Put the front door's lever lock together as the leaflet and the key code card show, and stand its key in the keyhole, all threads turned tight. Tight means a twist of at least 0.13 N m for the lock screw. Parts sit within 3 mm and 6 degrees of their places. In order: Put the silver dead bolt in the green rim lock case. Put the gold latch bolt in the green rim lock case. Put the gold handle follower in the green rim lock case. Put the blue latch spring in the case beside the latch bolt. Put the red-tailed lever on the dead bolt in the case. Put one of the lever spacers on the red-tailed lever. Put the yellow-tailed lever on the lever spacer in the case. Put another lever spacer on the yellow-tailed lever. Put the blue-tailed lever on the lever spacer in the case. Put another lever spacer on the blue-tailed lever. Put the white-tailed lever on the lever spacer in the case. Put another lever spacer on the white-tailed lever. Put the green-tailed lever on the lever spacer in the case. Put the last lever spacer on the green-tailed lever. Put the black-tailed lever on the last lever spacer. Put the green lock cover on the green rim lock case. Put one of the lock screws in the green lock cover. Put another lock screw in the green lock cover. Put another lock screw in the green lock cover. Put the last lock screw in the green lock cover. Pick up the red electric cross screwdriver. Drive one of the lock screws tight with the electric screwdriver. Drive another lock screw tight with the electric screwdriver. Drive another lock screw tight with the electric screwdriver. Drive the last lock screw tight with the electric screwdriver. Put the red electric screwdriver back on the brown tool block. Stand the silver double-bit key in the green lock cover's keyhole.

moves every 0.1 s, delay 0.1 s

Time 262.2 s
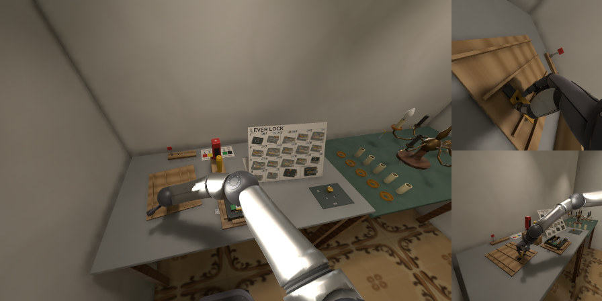C543 R440666341510599503460501592007t513527604i513555605m506537556r492534550e510586303

R521477496500501501500m500501498r500501498
R539475495500502502500
R555479493500504503500e555476515
R566485491499505503500
R571489490499506504500
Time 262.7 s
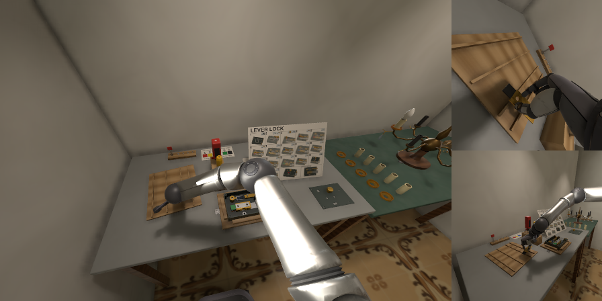C543 R449659340509600503462501592007t513527604i513555605m506538553r492535547e522577308

R572491489499507505500
R572491489499507505500e571487493
R571491489499507505500e570490487
R571491489498507504500e571492480
R571492489498507504500e570493473
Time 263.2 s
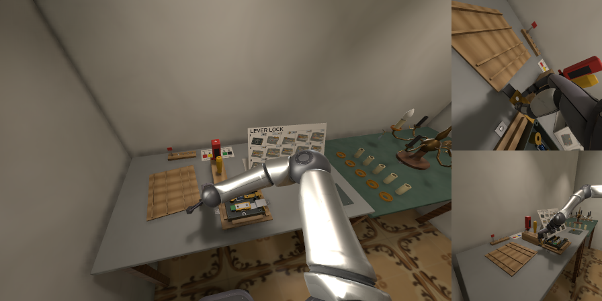C543 R482655336501600502472499596007t513527604i513555605m506538553r492535547e553571307

R571495489498506504500e570498465
R563500490499505503500e561502464
R549508492
R531511494499502500500
R515508497
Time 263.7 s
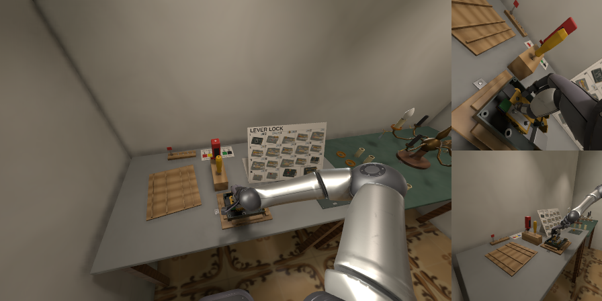C543 R509653332496600500480499598007t513527604i513555605m506538553r492535547e580570294

hold
hold
hold
R499500500
R498502499
R498504499500500499500
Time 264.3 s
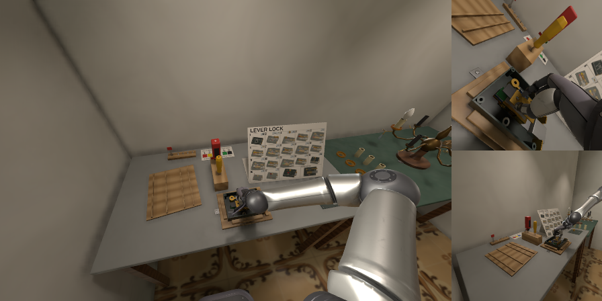C543 R515656331496600499481500598007t513527604i513555605m506538553r492535547e583571292

R498505499
R499506499
R499506499
R499506499
R499506500
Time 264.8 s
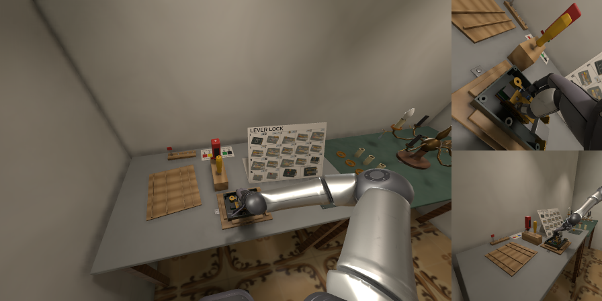C543 R515658331497600499481500598007t513527604i513555605m506538553r492535547e582572293

R499505500
hold
hold
hold
hold
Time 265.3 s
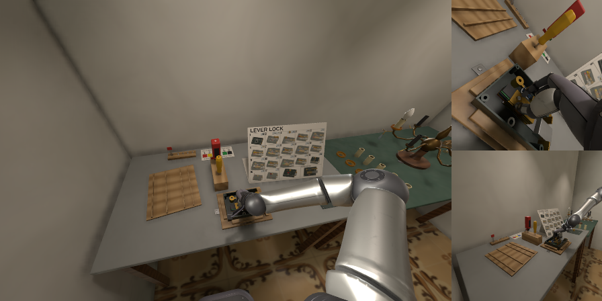C543 R514660331497600499481500598007t513527604i513555605m506538553r492535547e581573294

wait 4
Ri501493498r500501500
Rt500504499i500496499m500499502r500500502
Rt500498500i500501500m500498506r500498505
Rt500494500i500503500m500499506r500497506
Rt500493500i500504500r500498506
Rm500500502r500500505
R499498499m500500502r500501503
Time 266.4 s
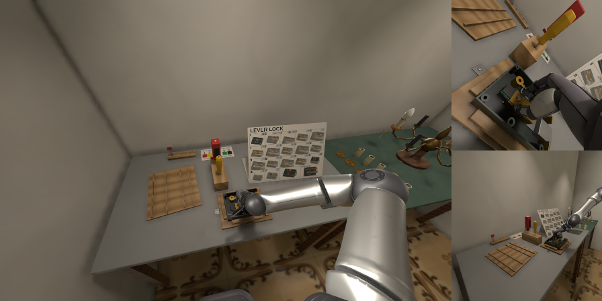C543 R514660331497600499481500598012t513522604i513557605m506536559r492533553e581573294

R499491499t500499500m500500503
R502484500
R515477503500503500500
R531475506500507500500e527491473
R550481510499511500500e534499463
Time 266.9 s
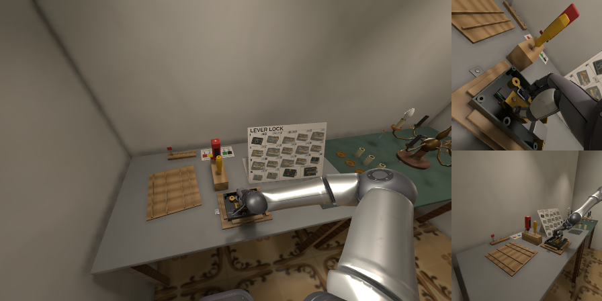C543 R516656331497600499481500598015t513520604i513559605m506536562r492534556e583570291

R561490511499514499500e536507458
R561497511500513499500e531511459
R552500509500510499500
R532500506
R514500503
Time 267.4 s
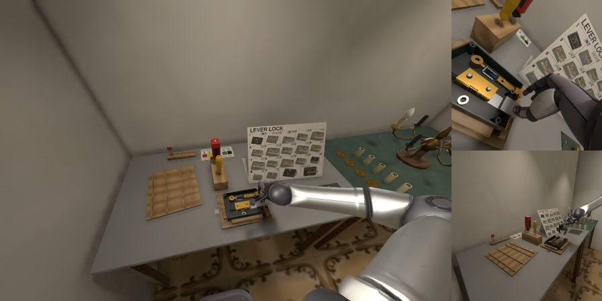C543 R539651336497600499499501600015t513520604i513559605m506536562r492534556e597572275

hold
hold
hold
hold
Rt500497501i500505501m499500505
Rt500487502i501512502m499505521
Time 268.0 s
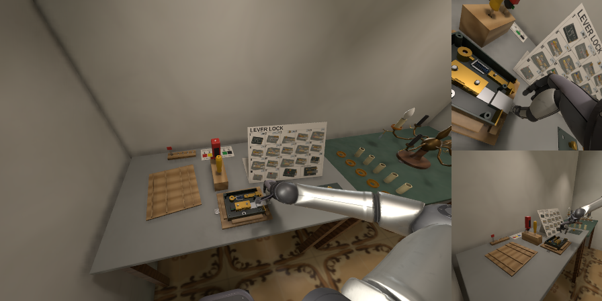C543 R543651336497600499500501600015t513520604i513559605m506536562r492534556e598572272

Rt500477501i503523501m498525538
Rt500474498i505522499m498545537
Rt500481497i505518497m499543523
Ri505509497m502530506
Rm503516500
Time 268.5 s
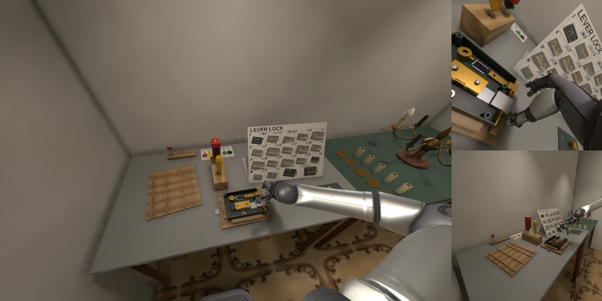C543 R543651336497600499500501600072t512494604i517584606m503573605r492534556e598572273

hold
hold
R514499503500501500500t500508501i500493500m500489500
R530500506500503500500t500511501i500489500
R549501509500507500500t500515501i500490500m500488500
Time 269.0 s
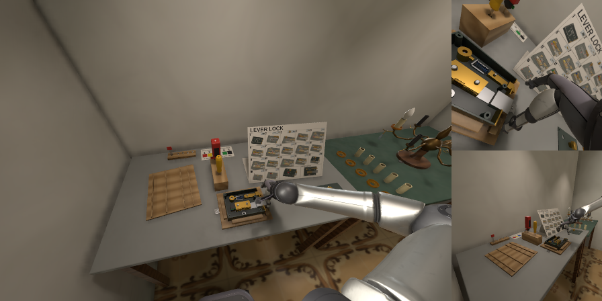C543 R544651337497600499500501600080t513491604i520585606m506587605r492534556e599573272

R561502511500510499500t500512500i500491499m500488500
R567503513500513499500t500512500i500489500m500488500
R569504513500515499500t500503500i500498500m500498500
R570504513500516499500t500508500i500496500m500497500r500500498
R570504514500517499500t500499500i500500499m500499500r500499500
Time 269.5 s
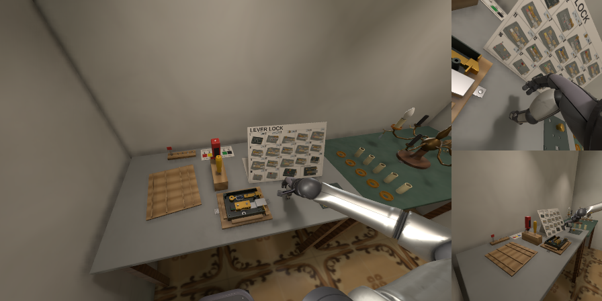C543 R570652342497600499516501599047t513509605i520569606m505568605r492534556e604580259

R570504514500517498500t500504500i500496500m500496500r500500499
R570504514500517498500i500497500r500500501
R569503513500517498500t500504500
R569504513500516499500t500501500
R569505513501515499500
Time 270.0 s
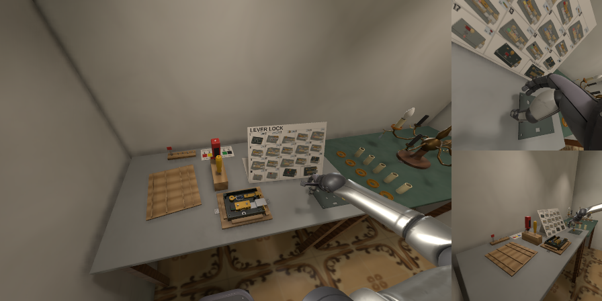C543 R598654347498600499538501593041t513512605i520566605m505566605r492534555e604580258

R567508513501514499500
R557513512501511498500
R544516510500507498500
R526512506
hold
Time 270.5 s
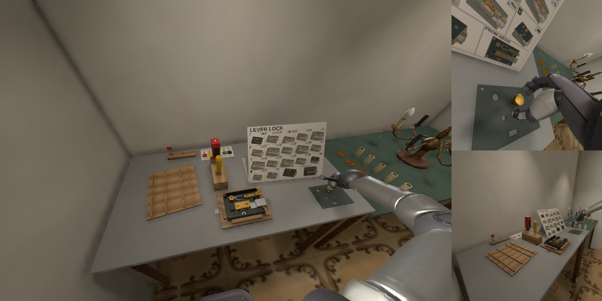C543 R628659353499600499556501583040t513513605i520566605m505566605r492534556e599576272

R503501500501501500500
hold
hold
R498507501
R497515502500499499500
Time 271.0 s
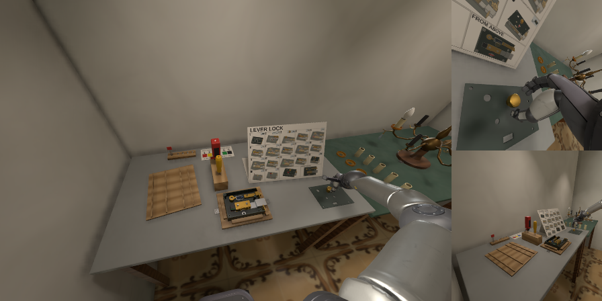C543 R631661354500600500558500582040t513513605i520566605m505566605r492534556e597577275

R497519502
R497517501
R499513500
R499509499
hold
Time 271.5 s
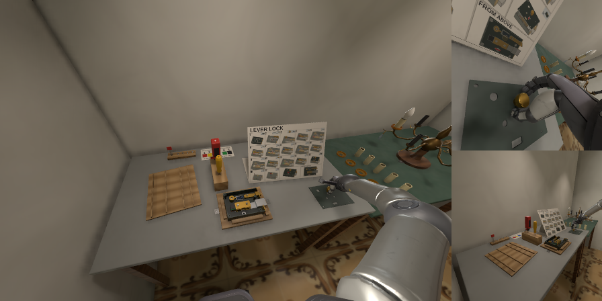C543 R631667355500600500557500582040t513513605i520566605m505566605r492534556e595580279

hold
hold
R499499499
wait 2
Rt500504500i500496500m500496500
Rt500505500i500495500m500495500
Ri500495500m500495500
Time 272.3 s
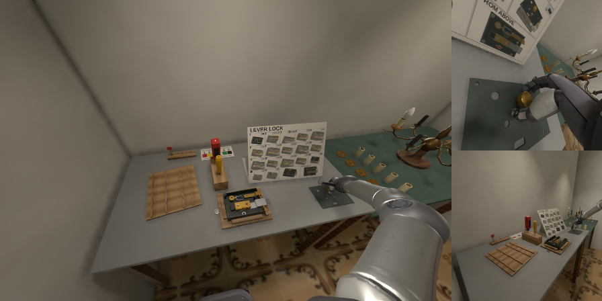C543 R631669355500600500557500582037t513514605i520564605m505564605r492534556e594581280

Rt500504500i500495500m500495500
Rt500504500i500495500m500495500
Rt500504500i500495500m500495500
Rt500505500i500495500m500495500
Rt500505500i500495500m500495500
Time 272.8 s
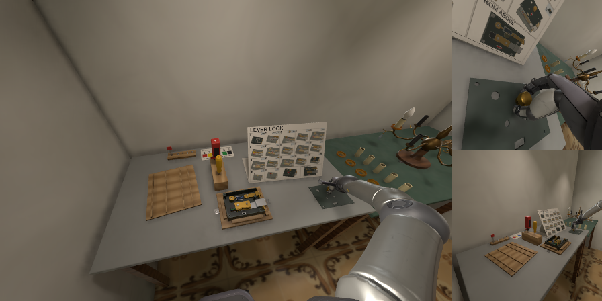C543 R631669355500600500557500582023t513520605i520556605m505557605r492534556e594581280

Rt500505500i500495500m500495500
Rt500500499i500499500m500495500
Rm500495500
Rt500507498i499496499m500498499
Rt501518496i499491498m500494497r500500498
Rt502524493i498489496m500492495
Rt502522493r500500497
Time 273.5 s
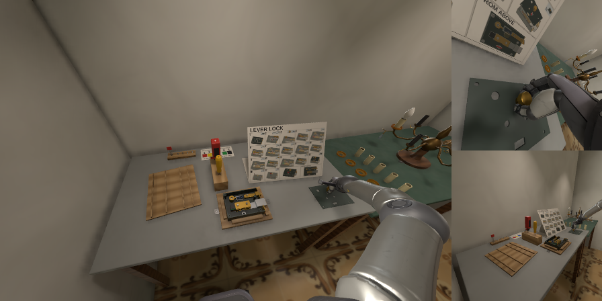C543 R631670355500600500557500582015t513524604i520552606m505551605r492534555e594581280

R499496499i498489496m499491495
R499493499t502520493r500500498
R499488499m499490495r500500498
R495484498t502523491i498487496m500489495r500500498
R481479495t502526490i498486495m500487494r500500498
R464477491t503527489i498485495r500500498e515482475
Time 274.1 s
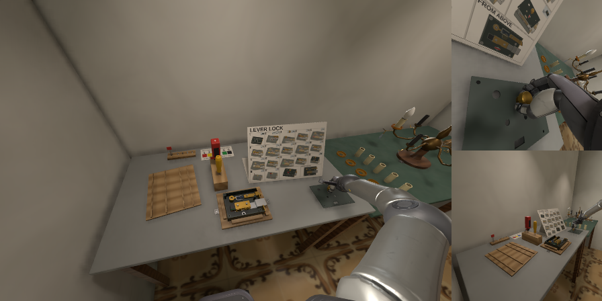C543 R631668354500600500557500582014t513525604i520552605m505551605r492534551e595579278

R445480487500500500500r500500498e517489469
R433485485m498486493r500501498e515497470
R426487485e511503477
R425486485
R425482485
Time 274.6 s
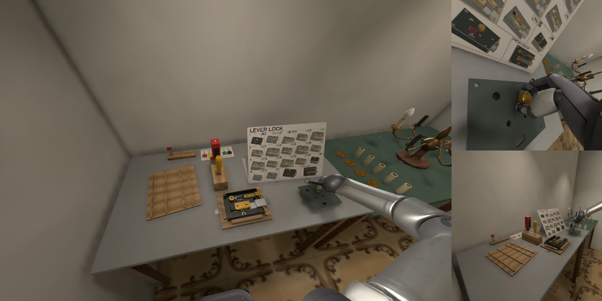C543 R609661350500600500557500582012t512526604i522551605m505551605r492535548e601576267

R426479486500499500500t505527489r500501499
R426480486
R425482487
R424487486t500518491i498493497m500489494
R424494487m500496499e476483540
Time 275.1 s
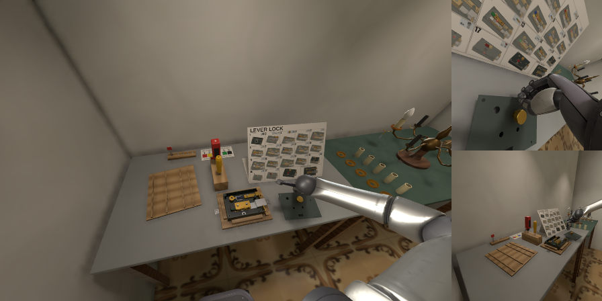C543 R580654345501600501557499582000t515538601i520544603m505542601r492536547e600573269

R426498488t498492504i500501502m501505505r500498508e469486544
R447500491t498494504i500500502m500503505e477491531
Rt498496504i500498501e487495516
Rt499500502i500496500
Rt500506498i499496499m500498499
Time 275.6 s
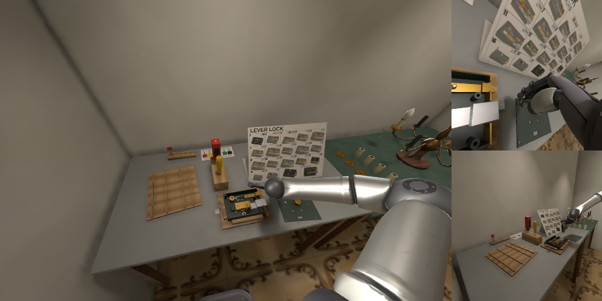C543 R551652340501600500557499582000t514535604i520546605m505542604r492534554e591568284

Rt501517492i497490496m499491495r500500498
Rt501516493m499492496
R502499499t501511496i498494498m500495498r500500498
R514497499500501500500t501499500i500502500m501504501
R529498498500502500500t500483501i501514501m501518502r500500502
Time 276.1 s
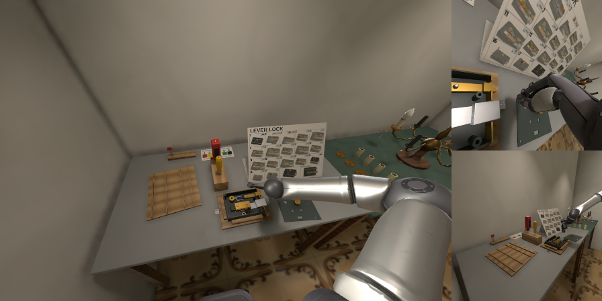C543 R551652340500600500557500582000t513539603i519543605m504539603r492534553e590568284

R546502497500504500500t499476501i501520500m501526502
R557507496500506500500t499477501i500515500m501521501
R562511496500507500500i500512499m501512500r500500501
R560515496500507500500m500504499
R548521496500505500500
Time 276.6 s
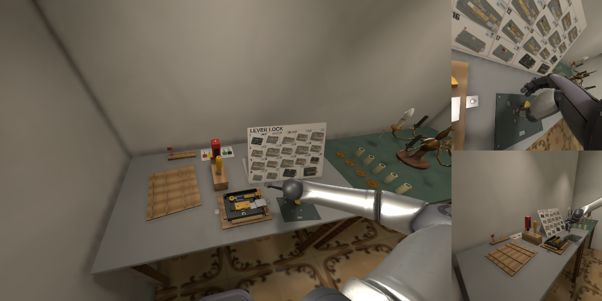C543 R570654339500600500562500579035t512515605i520562606m505564606r492534555e599573271

R533523497500504500500
R517517499
hold
R500501500
hold
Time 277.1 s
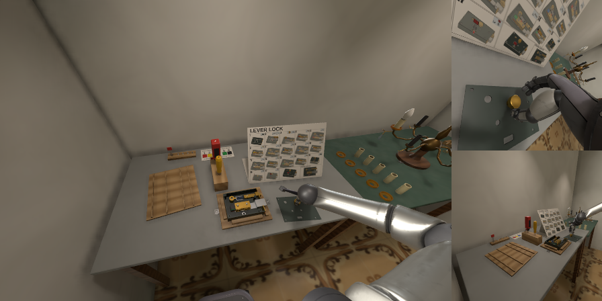C543 R584662338499600500566501575040t512513605i520566605m505566605r492534555e602577265

hold
R499507500501499499500
R499515500
R499519500
R499518500
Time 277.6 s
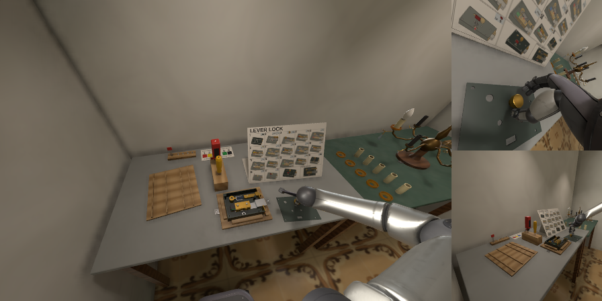C543 R584665338500600500565500576040t512513605i520566605m505566605r492534555e601576267

R499514500
R499509500
R499505500
hold
hold
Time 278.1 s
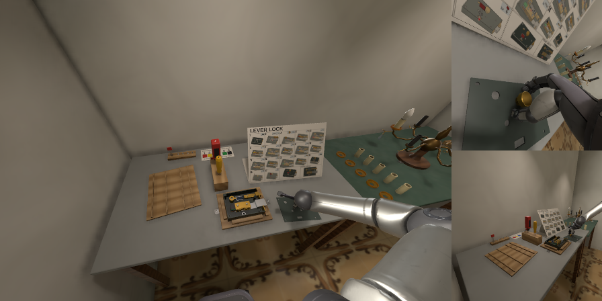C543 R584670338500600500565500576040t512513605i520566605m505566605r492534555e599576272

hold
R499499499t500505500i500496500m500496500
Rt500506500i500495500m500495500
Rt500506500
Rt500505500i500495500m500495500
Rt500505500i500495500m500495500
Rt500504500i500495500
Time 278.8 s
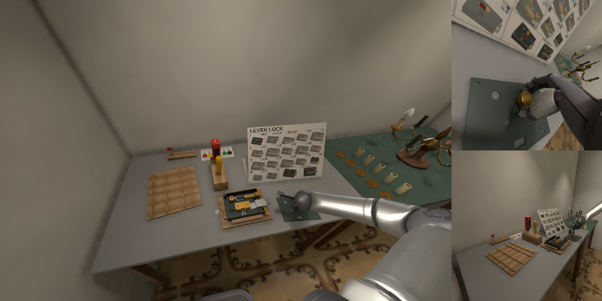C543 R584670338500600500565499576029t513519605i520560605m505560605r492534555e599576272

Rt500505500i500495500m500495500
Rt500505500i500495500m500495500
Rt500505500i500495500m500495500
Rt500499500i499500500m500495500
Rt500506498i499497499m500498499
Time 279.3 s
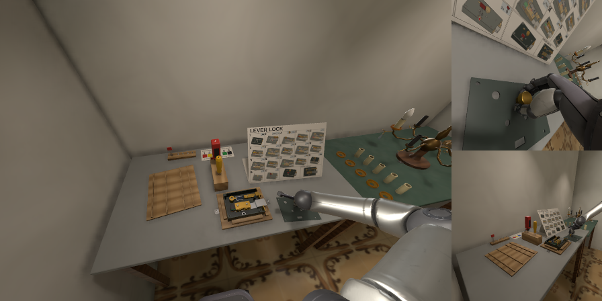C543 R584670338500600500565499576018t513523605i521555606m505554605r492534555e599576272

Rt502517494i498492497m500494497r500500498
Rt503527490i498487496m500491495
Rt502521493i499490497m500492496r500500497
Rt502519493
R499496500i498490497r500500498
R499493500m499491496r500500498
